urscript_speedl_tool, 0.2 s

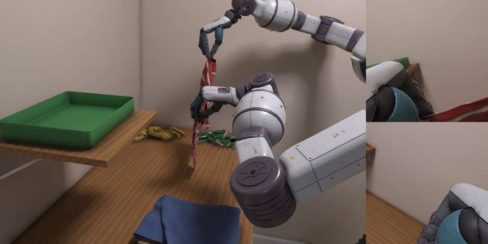R 119 178 1403, -8 99 -10, -98 -6 16, 0, tips 18 48 153, 29 59 154, 6 59 153. L 70 355 1085, -45 82 34, 89 44 11, 0, tips 20 -47 153, 30 -62 155, 6 -61 154. Base. Camera 669, 1 33 94, 100 -4 0

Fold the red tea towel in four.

speedl(in_tool([-0.016, -0.027, 0.070, -0.06, 0.01, -0.65]), a=5) # right
rq_move(255) # right
set_thumb([0.000, 0.000, 0.000]) # right
set_index([0.000, 0.000, 0.000]) # right
set_middle([0.000, 0.000, 0.000]) # right
speedl(in_tool([-0.027, -0.021, -0.050, -0.15, -0.16, 0.29]), a=5) # left
rq_move(255) # left
set_thumb([0.000, 0.000, 0.000]) # left
set_index([0.000, 0.000, 0.000]) # left
set_middle([0.000, 0.000, 0.000]) # left
set_base([0.000, 0.000, 0.00])
